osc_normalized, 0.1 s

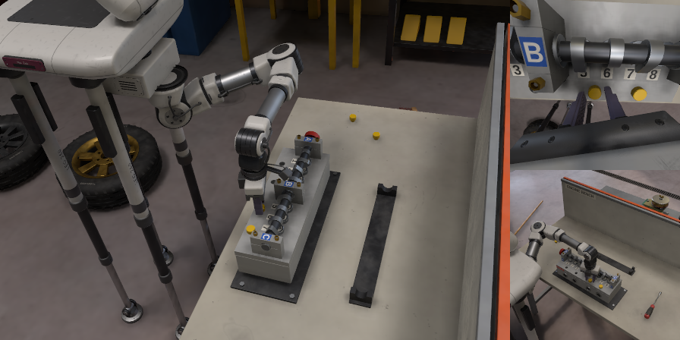R 574 -197 955, 0 0 -100, 26 -96 0, 34. Base. Camera 1005 -1088 1997, -32 66 -68, 93 34 -11

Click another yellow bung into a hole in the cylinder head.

[0.002, 0.006, 0.109, -0.001, -0.003, 0.014, 0.38, 0.000, 0.000, 0.000]
